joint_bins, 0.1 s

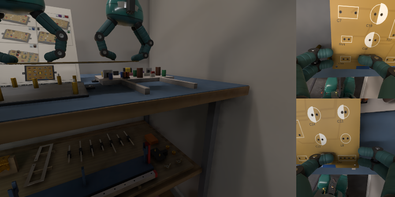R joints 154 45 -114 86 -50 71 -49, 543 -29 71, -2 6 -100, 27 -96 -7, 44, tips 0 -31 130, 12 30 131, -12 30 131. L joints 139 73 -92 112 -70 81 -8, 488 151 66, 2 -7 -100, 28 -96 7, 44, tips 0 31 130, 12 -30 130, -12 -30 130. Torso joints 298. Base. Head -11 15. Camera 177 -18 68, 95 -19 -26, -19 -98 0

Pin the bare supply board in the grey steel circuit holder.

128 122 131 128 129 126 132 58 128 128 128 128 128 128 128 128 128 127 141 129 136 128 130 124 58 128 128 128 128 128 128 128 128 128 128 128 128 128 128 128
